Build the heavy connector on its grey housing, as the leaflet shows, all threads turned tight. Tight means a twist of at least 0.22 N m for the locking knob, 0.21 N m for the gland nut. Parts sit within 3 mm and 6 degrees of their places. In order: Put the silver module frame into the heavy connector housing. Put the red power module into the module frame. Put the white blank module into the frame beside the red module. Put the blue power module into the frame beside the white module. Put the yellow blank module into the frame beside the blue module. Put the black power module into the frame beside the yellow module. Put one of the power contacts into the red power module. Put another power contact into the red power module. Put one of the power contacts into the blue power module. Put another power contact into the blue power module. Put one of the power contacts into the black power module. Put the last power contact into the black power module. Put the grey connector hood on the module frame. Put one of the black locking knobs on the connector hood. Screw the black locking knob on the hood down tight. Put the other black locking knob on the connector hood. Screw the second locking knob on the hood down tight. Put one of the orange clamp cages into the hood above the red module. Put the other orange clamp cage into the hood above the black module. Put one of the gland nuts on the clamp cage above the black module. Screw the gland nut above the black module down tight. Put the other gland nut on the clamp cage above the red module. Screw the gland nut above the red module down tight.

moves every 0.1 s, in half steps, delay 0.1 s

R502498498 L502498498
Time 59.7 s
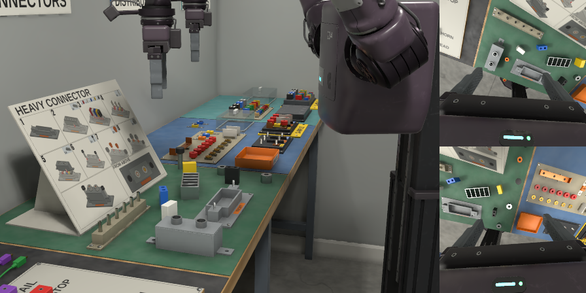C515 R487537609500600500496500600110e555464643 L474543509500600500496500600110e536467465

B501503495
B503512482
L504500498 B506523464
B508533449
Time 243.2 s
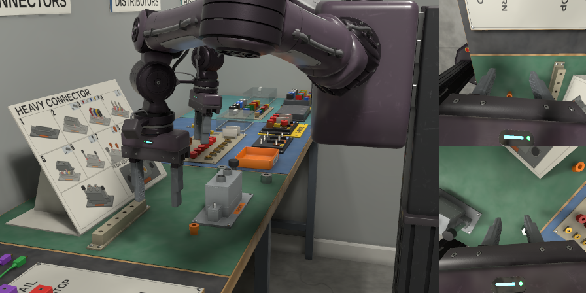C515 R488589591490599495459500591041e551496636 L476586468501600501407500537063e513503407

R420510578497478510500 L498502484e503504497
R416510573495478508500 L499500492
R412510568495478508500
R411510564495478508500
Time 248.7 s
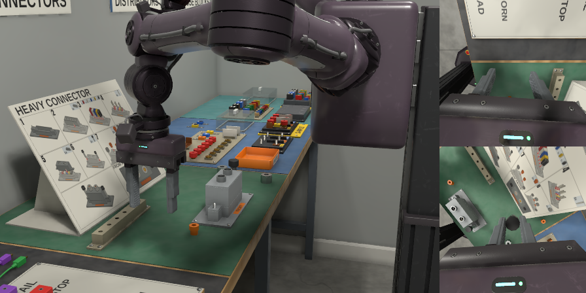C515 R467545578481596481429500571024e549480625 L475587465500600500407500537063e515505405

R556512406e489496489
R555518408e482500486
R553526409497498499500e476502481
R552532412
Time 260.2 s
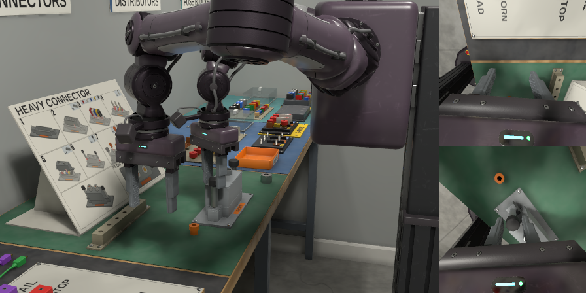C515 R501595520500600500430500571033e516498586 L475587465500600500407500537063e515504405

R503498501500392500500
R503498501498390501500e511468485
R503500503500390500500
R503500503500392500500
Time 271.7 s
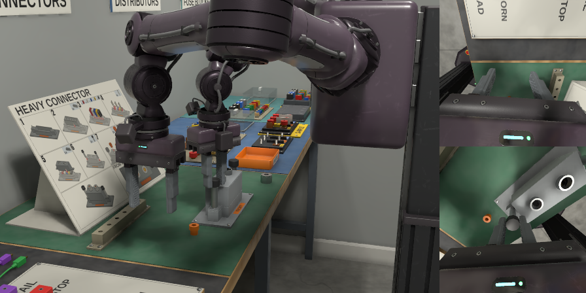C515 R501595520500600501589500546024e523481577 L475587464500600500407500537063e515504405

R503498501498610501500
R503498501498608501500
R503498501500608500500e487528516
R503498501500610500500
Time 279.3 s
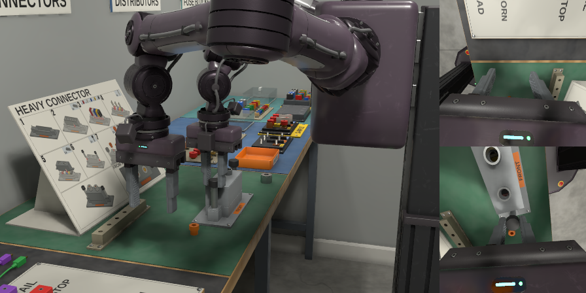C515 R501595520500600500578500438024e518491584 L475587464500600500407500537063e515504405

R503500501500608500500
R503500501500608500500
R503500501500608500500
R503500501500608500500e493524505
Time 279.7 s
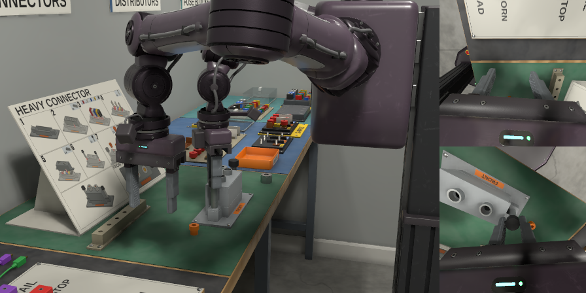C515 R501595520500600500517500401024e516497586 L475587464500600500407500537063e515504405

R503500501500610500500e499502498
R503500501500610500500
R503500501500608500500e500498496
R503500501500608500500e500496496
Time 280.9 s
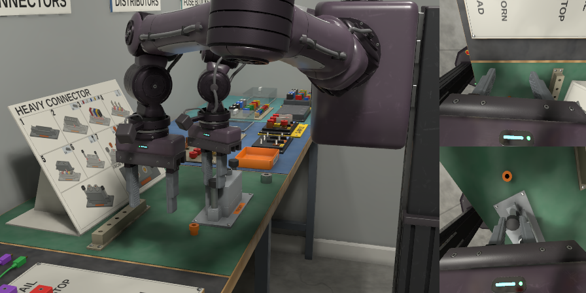C515 R501596519500600500428500569024e515499587 L475587465500600500407500537063e515504405

R503500501500522500500
hold
R504498500
hold
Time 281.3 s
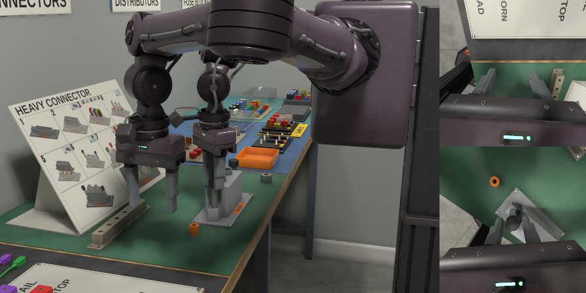C515 R500596520500600500450500587034e515501588 L475587464500600500407500537063e515504405

hold
hold
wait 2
R503498501500452500500e503484492
R503498501500402500500
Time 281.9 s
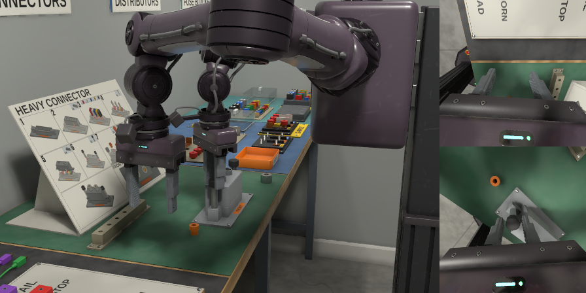C515 R501596519500600500450500586033e515501588 L475587465500600500407500537063e515504405

R503498501500388500500e510468486
R503498503500388500500
R501500504500386500500
R503500501500386500500e510468481
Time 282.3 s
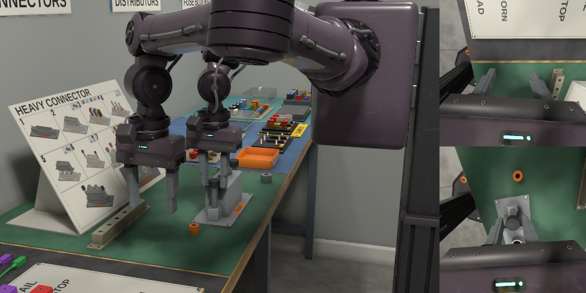C515 R501595520500600500401500514033e517493585 L475587464500600500407500537063e515505405

R503498501500386500500
R503498501500386500500
R503500501500386500500e516466479
R503498501498386501500
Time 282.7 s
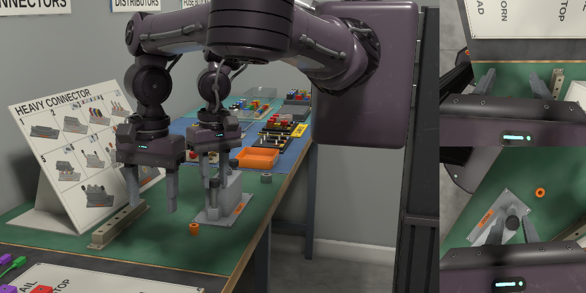C515 R501596520500600500419501442033e519488582 L475587464500600500407500537063e515504405

R503498501498386501500
R503498501500386500500e518470474
R503498501500388500500
R503498501500396500467
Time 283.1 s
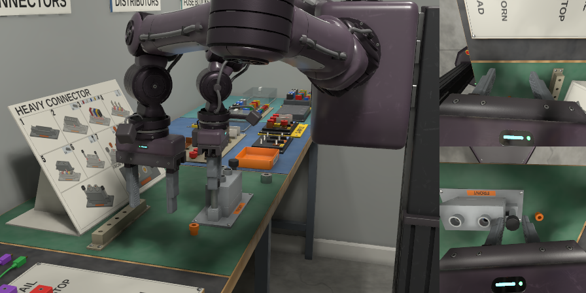C515 R501596519500600500493500400033e523480577 L475587465500600500407500537063e515504405

R503500501500434500500
hold
hold
hold
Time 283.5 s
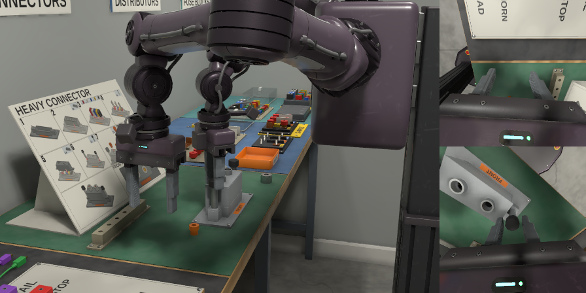C515 R501596519500600501542500409033e526477573 L475587464500600500407500537063e515504405

R503498501
hold
hold
R503498501500548500500e492510507
R503498501500596500500
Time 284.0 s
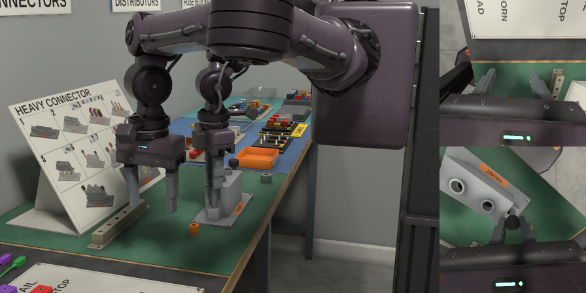C515 R501596520500600500542500409024e526477574 L475587464500600500407500537063e515505405

R503498501500612500500
R503498501500614500500e481530522
R503498501501614502500
R503498501501614502500
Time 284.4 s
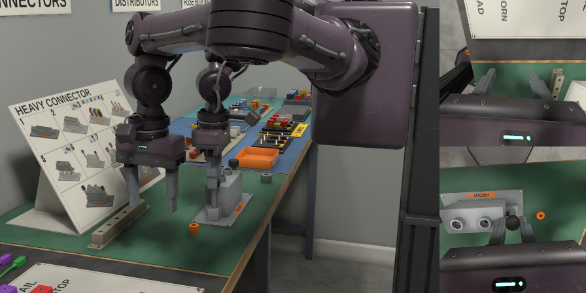C515 R501596520501600500465500406024e522483578 L475587465500600500407500537063e515504405

R503498501500614500500e484532519
R503498501500614500500
R503498501500612500500
R503498501498614501500e489532515
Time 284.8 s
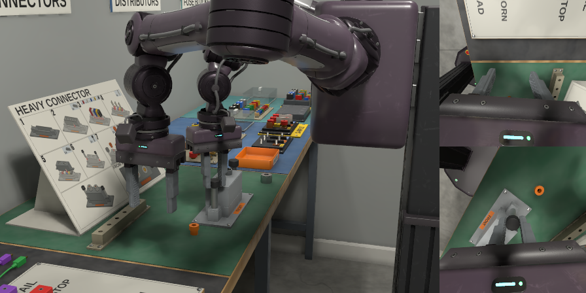C515 R501596520500600501406500467024e518490583 L475587464500600500407500537063e515504405

R503498501498614501500
R503498501500606500500
R503498501500566500500
R503498501500524500500
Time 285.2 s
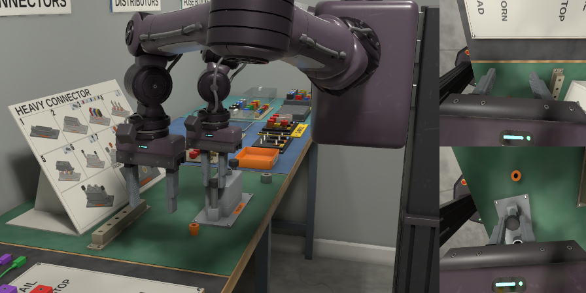C515 R501596520500600500412500547025e516497586 L475587465500600500407500537063e515504405

hold
R503498501500502500500
hold
R503498501500508500500
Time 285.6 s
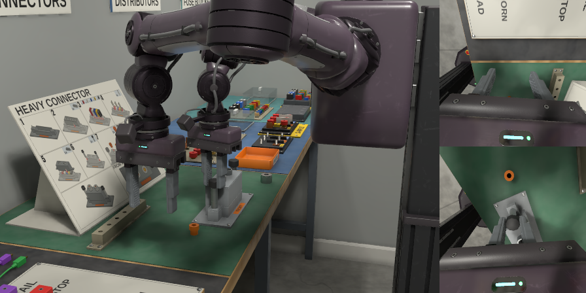C515 R501596520500600500417500556024e515498587 L475587464500600500407500537063e515504405

R503498501500548500500e498508501
R503498501500582500510
R503498501500560500509
R503500501500522500500
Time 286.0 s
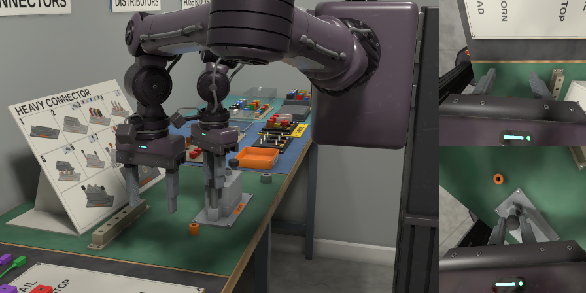C515 R501596519500600500446500584025e515501587 L475587464500600500407500537063e515504405

hold
hold
hold
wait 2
R504476500
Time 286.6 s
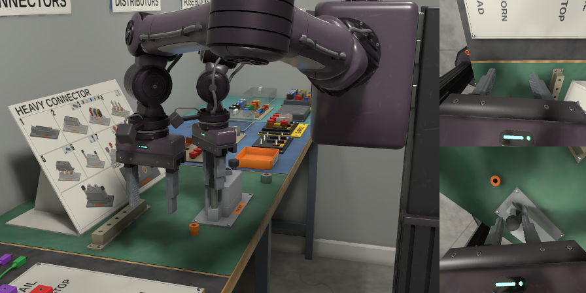C515 R501596520500600500448500585034e515501587 L475587465500600500407500537063e515504405

R504456505500498500503e512464504
R509456524500484500500e519456521
R518468547500466500500e523466543
R523482571500452500500e528476562
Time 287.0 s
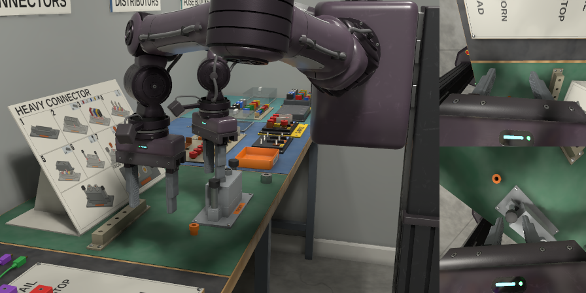C515 R501589521500600500443500582037e517495590 L475587464500600500407500537063e515504405

R526494584500442500500e534482573
R527500588500436500500e537488576
R528504585500438500500e542488570
R527506577500444500500
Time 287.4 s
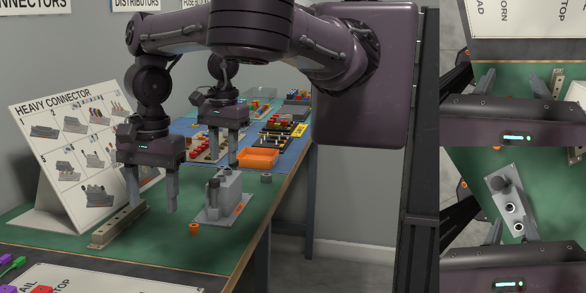C515 R506587539500600500414500552037e525491605 L475587465500600500407500537063e515504405

R522506564500452500500
R518506553502462499500
R513506540502470499500
R510504526500480500500
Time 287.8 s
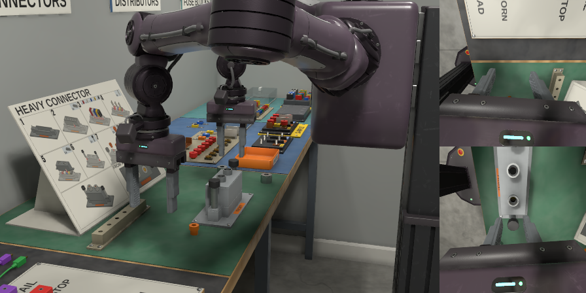C515 R511588553500600500402500517037e533490617 L475587465500600500407500537063e515505405

R506502515500490500500
R505500507
hold
R503498501
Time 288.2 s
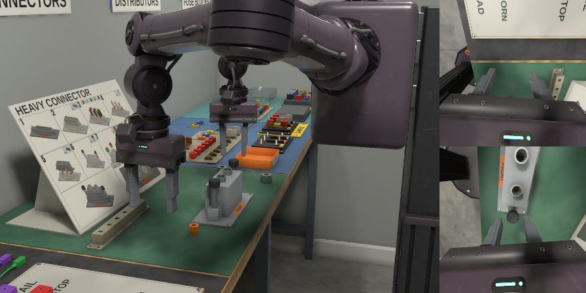C515 R512589557500600500400500507037e536490620 L475587464500600500407500537063e515505405

hold
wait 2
R503512501
R503524501
R503530501e487512494
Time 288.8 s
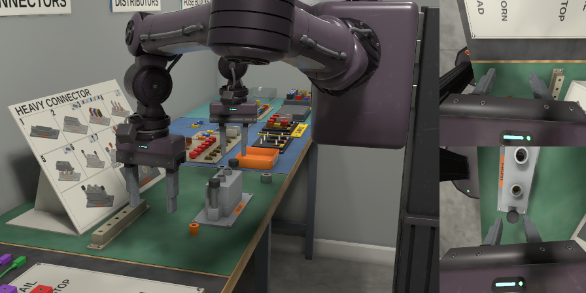C515 R512591557501600500400500508037e534491620 L475587465500600500407500537063e515505405

R501528502
R503516501
hold
hold
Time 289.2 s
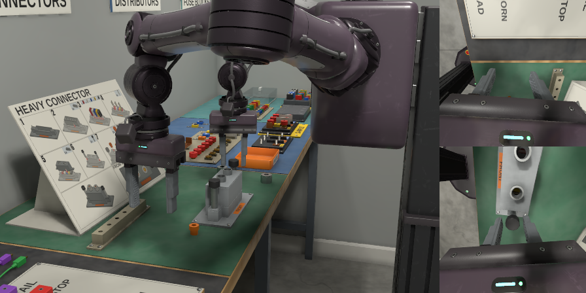C515 R512596557501600500400501508037e533493619 L475587465500600500407500537063e515505405

R503498501501500502463
hold
hold
hold
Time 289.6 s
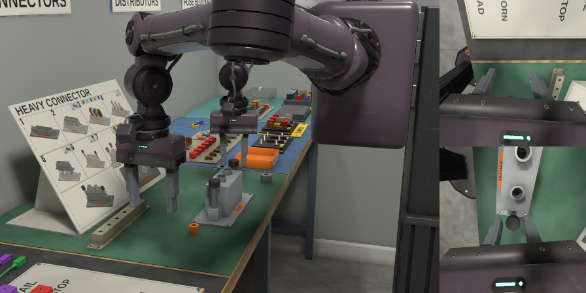C515 R512596557500600501400500508037e533493619 L475587465500600500407500537063e515505405

hold
hold
R503498501498506501500
R503498501498538501500
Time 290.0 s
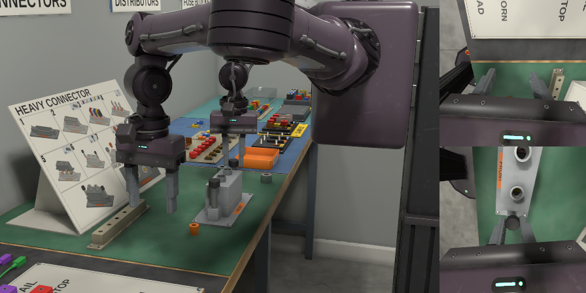C515 R512596557500600501400500508024e533493619 L475587465500600500407500537063e515505405

R503498501500574500500
R503500501500590500500e497512503
R503500501500592500500
R503500503500592500500
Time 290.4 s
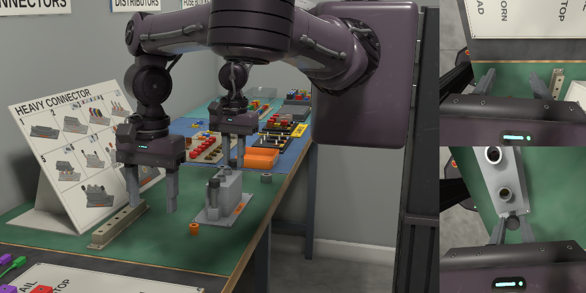C515 R512596557500600500418500558025e533496621 L475587465500600500407500537063e515505405

R503500501500586500512
R503500501500556500500
Re500496500
hold
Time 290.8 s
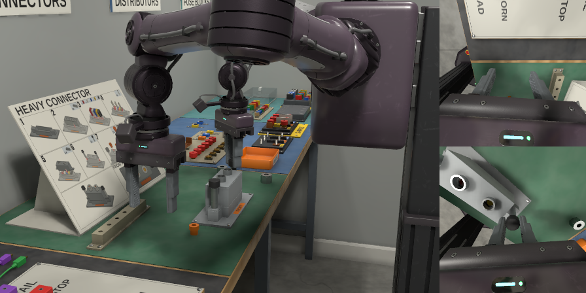C515 R512596557500600500455500589025e532498622 L475587465500600500407500537063e515505405

hold
hold
hold
hold
R503476501 L509494512501500502476
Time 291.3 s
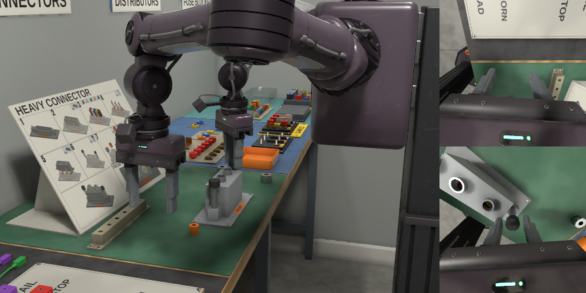C515 R512596557500600500456500590037e532497621 L475587465500600500407500537063e515505405

R501458504500496500500 L514492525
R500458522500472500500 L518502542
R497466542500444500500 L525518559
R493478560500422500500 L530532574e449466556
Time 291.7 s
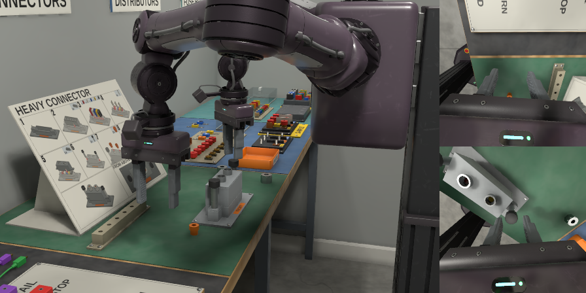C515 R511588560500600500443500582037e538493625 L478587471500600500407499537040e510501409

R492488569500408500500 L533540581
R491494572500402500500e550492535 L533546581
R491496572500400500500e549492528 L533548580e435512572
R491496572500398500500e547496527 L531544570e443524569
